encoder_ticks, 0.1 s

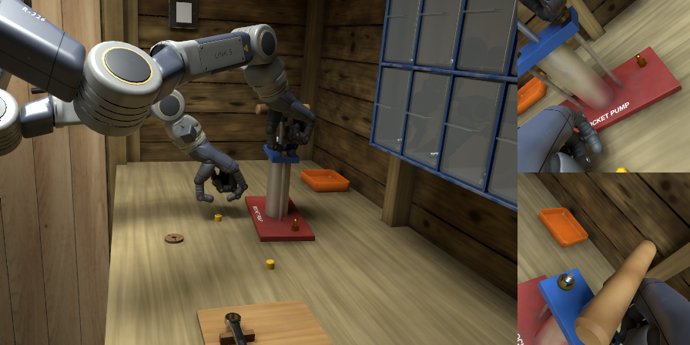R joints -4 66 -55 52 40 -64 19, 639 77 159, -4 3 -100, 89 45 -2, 1, tips 15 34 107, 19 56 108, 7 44 67, -10 42 59, -21 41 54. L joints -74 43 90 92 -38 -55 -9, 514 115 39, 0 0 -100, -99 -17 0, 15, tips 18 -26 106, 18 -69 108, 7 -43 74, -10 -40 66, -21 -39 60. Torso joints 621. Base. Camera 429 -817 377, 17 95 -27, 99 -16 5
2008,2797,1425,2637,2504,1315,2266,1,15,34,107,19,56,108,7,44,67,-10,42,59,-21,41,54,1203,2538,3069,3100,1619,1419,1945,15,18,-26,106,18,-69,108,7,-43,74,-10,-40,66,-21,-39,60,621,0,0,2048

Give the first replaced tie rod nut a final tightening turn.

2016,2798,1408,2641,2498,1316,2298,0,14,32,107,19,57,108,7,44,67,-10,42,60,-21,41,54,1202,2538,3070,3098,1617,1421,1947,15,18,-26,106,18,-69,108,7,-43,74,-10,-40,66,-21,-39,60,622,0,0,2048
